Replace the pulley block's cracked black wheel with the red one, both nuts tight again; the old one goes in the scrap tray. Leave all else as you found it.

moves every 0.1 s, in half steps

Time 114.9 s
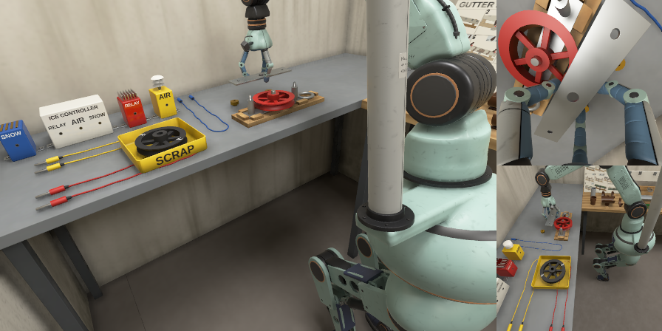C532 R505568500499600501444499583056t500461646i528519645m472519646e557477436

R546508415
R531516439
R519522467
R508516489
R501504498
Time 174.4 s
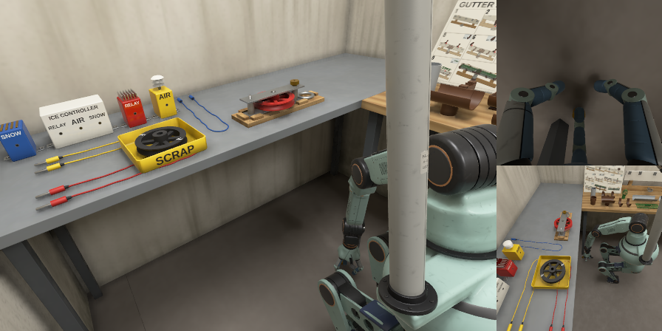C532 R588780468500600497420502560052t500466646i529517647m471517647e587634447

B555503499
B547502500
B536502500
B524501500
B510501500
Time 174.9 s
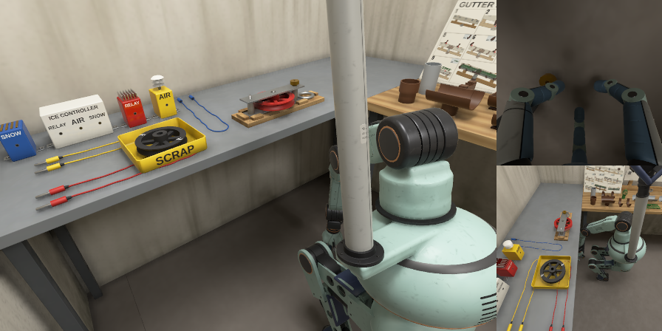C532 R577780488500600496420502560052t500466646i529517647m471517647e576634468

hold
hold
hold
hold
hold
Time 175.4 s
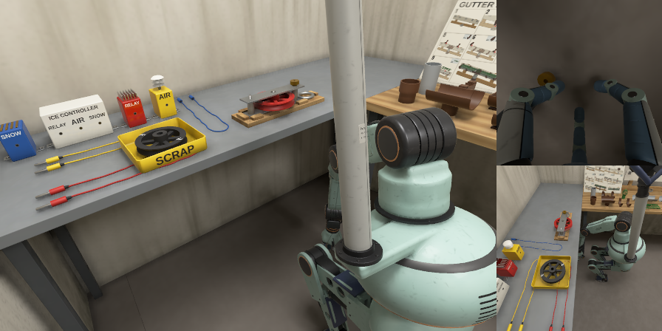C532 R577780489500600497420502560052t500466646i529517647m471517647e576634468

R515502496500498497500t500503500i495497499m505497499
R531506490502496494500t500516495i479488492m520488492
R535506488503496492500t500506499i492496498m508495498
R535506488501496491500t500517494i480488490m520488490
R537506489501496491500t500493503i510506504m490506504
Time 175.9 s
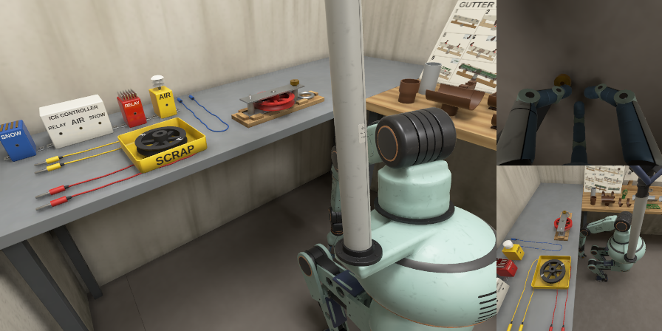C532 R584781487505600498418505557021t500478643i515509642m485508642e578634467

R537506489500494493500
R534504490500494493500i514508506m486508506
R530504492502496494500
R518504495501498496500
R507502497
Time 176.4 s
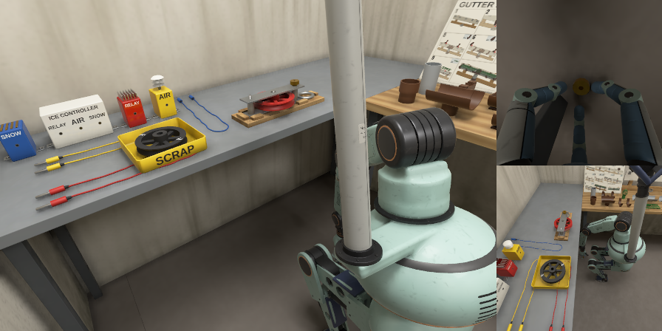C532 R592783484511599499416510554044t500470647i526515647m474515647e582635467

hold
R500500500
hold
hold
R501500498
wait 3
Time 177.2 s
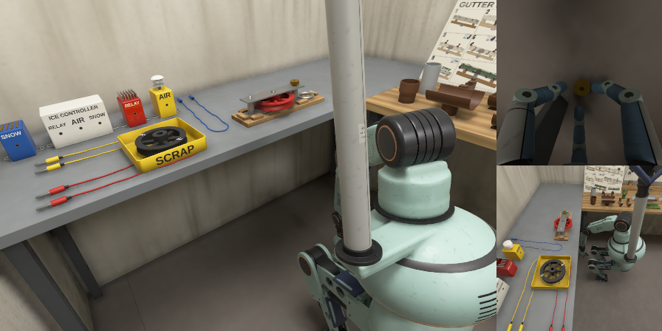C532 R592783484511599499416510554044t500470647i526515647m474515647e582635467

R498510499
R497520498
R498522499
R499520502
R499518502
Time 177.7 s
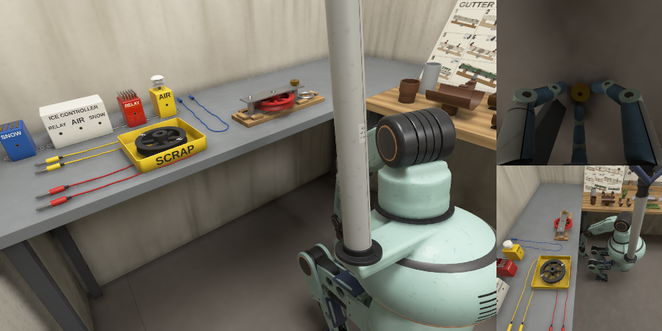C532 R592787484511599499417510554044t500470647i526515647m474515647e582641462

R500516500
R500510500
hold
hold
Rt500505500i495497500m505497500
hold
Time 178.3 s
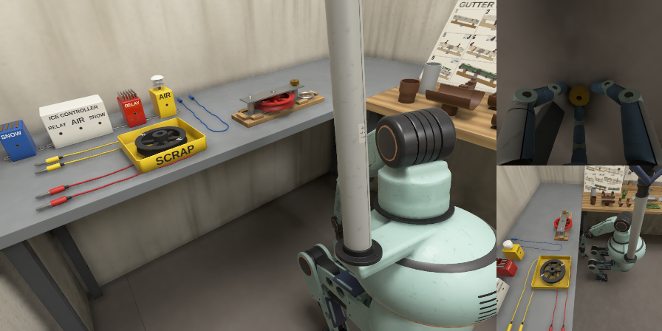C532 R592789484511599499416510554044t500470647i526515647m474515647e582644460

Rt500505500i495497500m505497500
Rt500505500i495497500m505497500
Rt500510496i487493494m512493494
Rt500522489i473484483m527484483
Rt500524487i470483479m530483479
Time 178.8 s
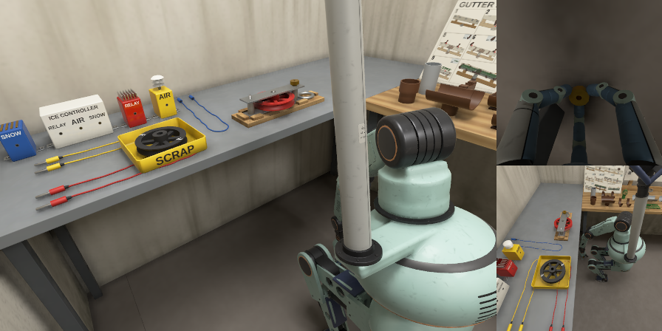C532 R592789484511599499416510554026t500479646i518510646m482510646e582644460

Rt500517492i478487487m522487487
Rt500520490i474486483m525485484
hold
R500498500
R500488500
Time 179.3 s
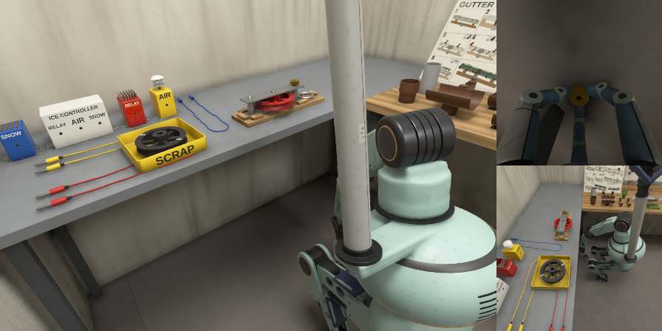C532 R592789484511599499416510554025t500480645i518510646m482510645e582644460

R499478502
R492474504499500502500
R485476504499500504500
R473480508497502508500
R463486511495502511500
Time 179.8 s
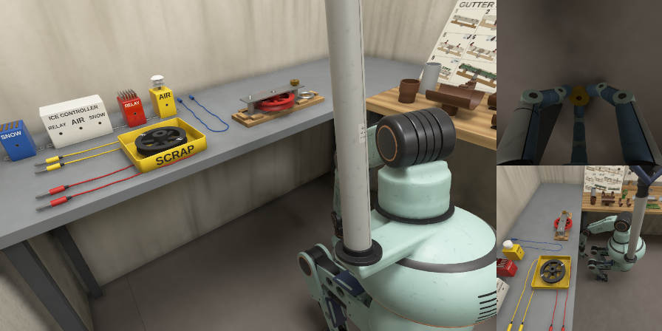C532 R589783485508600498417508555025t500480645i518510646m482510645e580636466

R462488512494500513500
R468490511496500512500
R480494508497500508500
hold
hold
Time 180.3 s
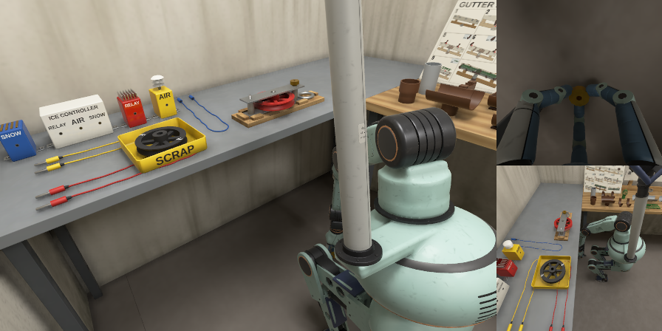C532 R582781487500600494416503554025t500480645i518510646m482510645e579635467

R500500500502500501500
hold
hold
B499500500
B492500500
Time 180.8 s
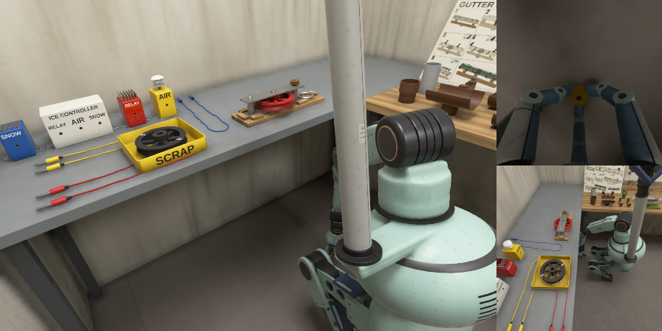C532 R582781487500600495416503554025t500480645i518510646m482510645e579635467

B480500500
B466500501
B453500501
B445500501
B442500500
